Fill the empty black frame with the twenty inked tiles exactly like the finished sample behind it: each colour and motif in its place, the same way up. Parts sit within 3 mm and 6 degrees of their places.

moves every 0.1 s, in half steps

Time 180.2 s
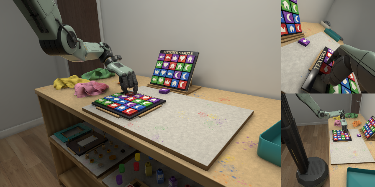C520 R482573469518598491571480432029t520523648i520590650m508553581r486550572e429505410

R502482498m500500507r500499506
R506474501502500500500m500500505r500499504
R520476504504498499500
R545484511511496498500t500499500m499500502
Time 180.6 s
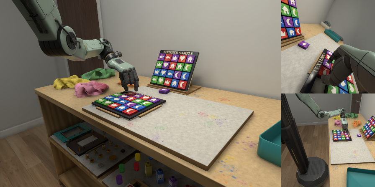C520 R484568470518598493572482433032t520521648i520592650m508552588r486549579e430506408

R572494517515492497500r500500501
R593498523519490496500m500500501
R605500526523490497500
R608500529525488497500
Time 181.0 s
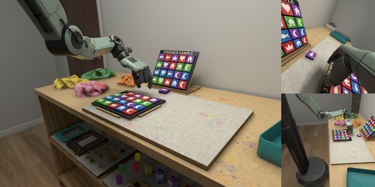C520 R503568475520598507576490435033t520520648i520592650m508552590r486549580e437505408

R605502528526488495500
R595506526523490497500
R578508518519492498500
R551506511513494497500
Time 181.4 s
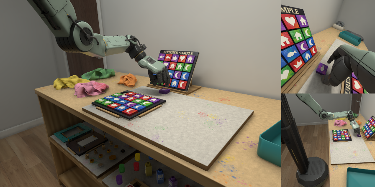C520 R524568482519595524580499440033t520520648i520592650m508552590r486549580e445502408

R525504505509498498500
hold
hold
hold
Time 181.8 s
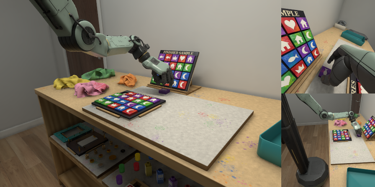C520 R527569482520594528581500441033t520520648i520592650m508552590r486549580e447502408

hold
R500516500
R500530500
R500532500
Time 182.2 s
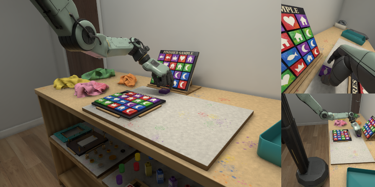C520 R527572482520594528581500441033t520520648i520592650m508552590r486549580e447502408

R500526500t500502500i500499500
R500518500t500505500i500495500
R500510500
Rt500504500i500495500
